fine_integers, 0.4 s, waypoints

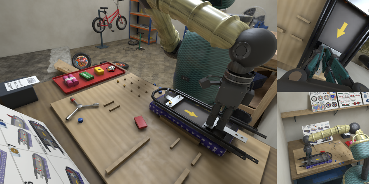R 568 344 94, 0 1 -100, -96 -28 0, 9. Camera 978 428 415, -55 -62 -56, -77 64 5
56791,34448,9401,-25052,18883,84,909

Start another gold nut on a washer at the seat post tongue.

56997,34467,9678,-23835,20398,32,659
